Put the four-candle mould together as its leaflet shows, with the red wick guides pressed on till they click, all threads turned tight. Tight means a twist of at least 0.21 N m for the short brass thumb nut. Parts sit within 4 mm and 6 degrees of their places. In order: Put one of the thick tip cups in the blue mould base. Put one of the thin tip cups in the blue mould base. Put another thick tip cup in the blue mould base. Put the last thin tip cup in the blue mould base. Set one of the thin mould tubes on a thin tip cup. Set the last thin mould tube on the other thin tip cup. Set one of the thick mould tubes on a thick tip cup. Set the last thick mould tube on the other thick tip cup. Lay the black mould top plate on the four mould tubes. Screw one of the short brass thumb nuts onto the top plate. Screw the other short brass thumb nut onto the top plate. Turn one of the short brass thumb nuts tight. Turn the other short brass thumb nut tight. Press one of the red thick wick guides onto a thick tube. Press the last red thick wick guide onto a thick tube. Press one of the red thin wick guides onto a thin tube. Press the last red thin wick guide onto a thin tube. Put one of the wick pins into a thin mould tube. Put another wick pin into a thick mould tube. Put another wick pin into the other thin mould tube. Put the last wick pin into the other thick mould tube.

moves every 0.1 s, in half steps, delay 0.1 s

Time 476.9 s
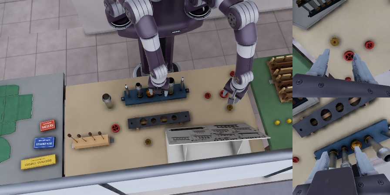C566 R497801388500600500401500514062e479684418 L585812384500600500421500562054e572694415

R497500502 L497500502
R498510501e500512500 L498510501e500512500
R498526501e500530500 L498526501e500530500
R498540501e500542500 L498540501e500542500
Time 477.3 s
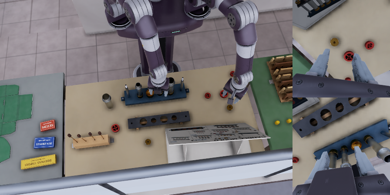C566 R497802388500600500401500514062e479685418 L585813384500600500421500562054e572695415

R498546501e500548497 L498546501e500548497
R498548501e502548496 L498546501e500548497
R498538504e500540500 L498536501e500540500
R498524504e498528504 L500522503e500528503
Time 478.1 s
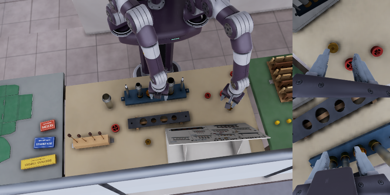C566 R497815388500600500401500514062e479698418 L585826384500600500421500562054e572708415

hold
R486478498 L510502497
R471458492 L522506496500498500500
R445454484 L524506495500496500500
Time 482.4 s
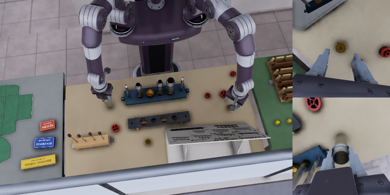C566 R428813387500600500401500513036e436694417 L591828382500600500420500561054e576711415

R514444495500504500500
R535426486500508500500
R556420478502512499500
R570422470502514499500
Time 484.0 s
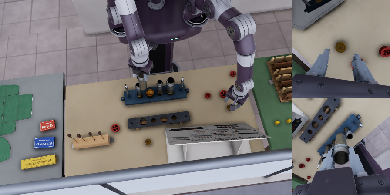C566 R479768395499600500412499547036e458671447 L591828383500600500420500561054e576711415

R515598524500514500500e526528455
R508600517500514500500e528538447
R503592510499512498500e525540446
R499576508499510498500e522536453
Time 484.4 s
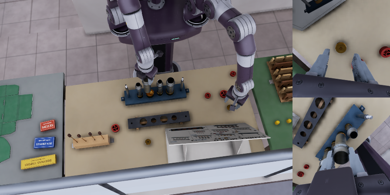C566 R482788399499600501417499556036e464676438 L591828382500600500420500561054e576711415

R499556506499508498500
R498530504
hold
hold
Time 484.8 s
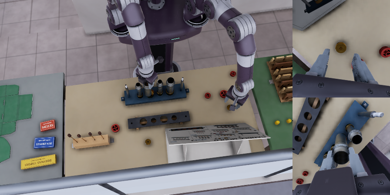C566 R482799399500600500420500560036e468682430 L591828382500600500420500561054e576711415

hold
R506502511
R512506519
R510510517
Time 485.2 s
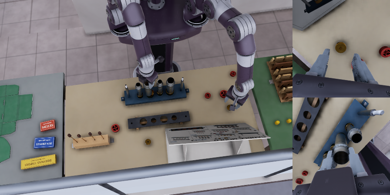C566 R483799401499600500420500560036e468682431 L591828382500600500420500561054e576711415

R504512509
R501514504
R500514503
R498516501
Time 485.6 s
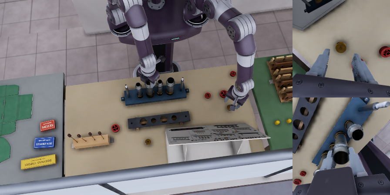C566 R485802402500600500420499560036e470683430 L591828382500600500420500561054e576711415

R498516501
hold
hold
R500502503500502500510
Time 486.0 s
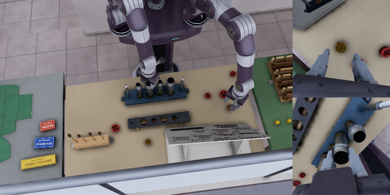C566 R485805402500600500420500560036e471685428 L591828382500600500420500561054e576711415

hold
R498500501
hold
R497494502
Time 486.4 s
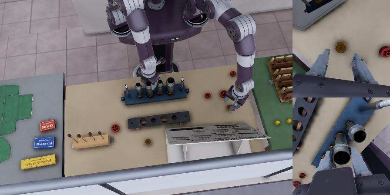C566 R485805402499600500420499560046e471686428 L591828382500600500420500561054e576711415

R498474501
R499450498
R503440488500510500500
R509442468500522500536
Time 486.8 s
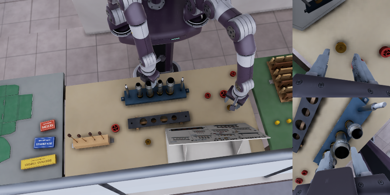C566 R485798402500600500421500561046e469682431 L591828382500600500420500561054e576711415

R517460440500530500500
R522484419500532500500
R524510409500534500500
R523532410500534500500
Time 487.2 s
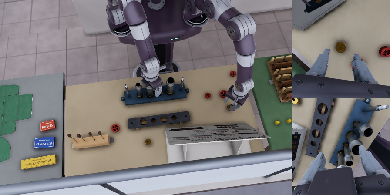C566 R489791388500600500436500577082e469681429 L591828382500600500420500561054e576711415

R522550419497536500500
R519562428497536500500
R516574441497534500500
R512584453497534500500
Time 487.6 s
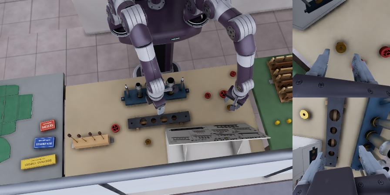C566 R494803370499600501459499591082e474694415 L591828382500600500420500561054e576711415

R508588467497534500500
R504586479496530498500
R501570492496524498500
R500550500497518500500
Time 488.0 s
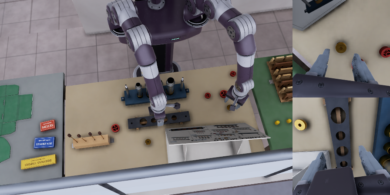C566 R496821363500600501481499598082e477710405 L591828382500600500420500561054e576711415

R498526501
R498508501499502498500
hold
hold
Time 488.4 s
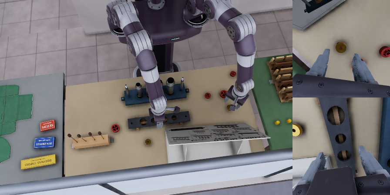C566 R496826363500600500487500599082e478716403 L591828382500600500420500561054e576711415

hold
hold
R499514506
R499530508
R498538507
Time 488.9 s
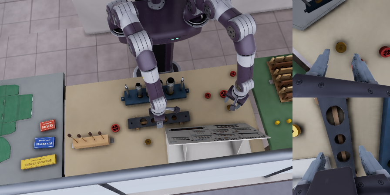C566 R496828364500600500486500599082e478716403 L591828382500600500420500561054e576711415

R498536504
R498530504
R500522503
hold
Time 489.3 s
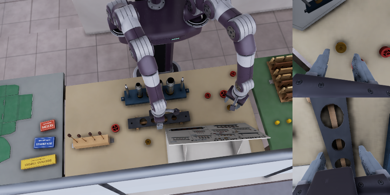C566 R496836364500600500486500599082e479723401 L591828382500600500420500561054e576711415

R498502501
hold
R497498502499500498460
R498498501500500500460
